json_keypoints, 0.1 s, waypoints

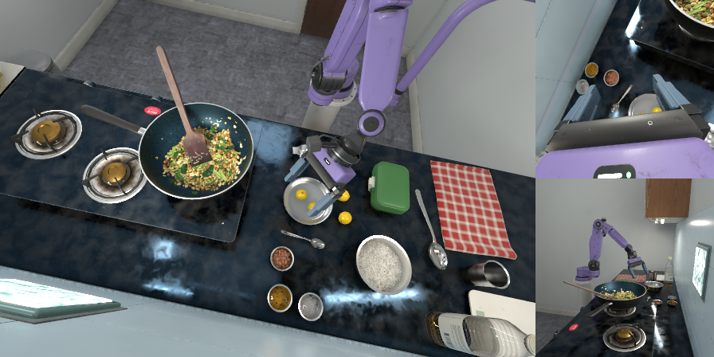R 473 -72 221, 47 -39 -79, -78 -60 -17, 94. Camera 702 -162 754, -42 0 -91, -19 98 9
{"arm": {"points": [415.7, -25.2, 316.0, 517.0, -38.0, 231.0, 428.0, -106.6, 211.8]}}

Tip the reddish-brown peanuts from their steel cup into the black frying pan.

{"arm": {"points": [436.1, -12.8, 250.1, 543.9, -17.2, 172.6, 469.6, -102.4, 157.9]}}
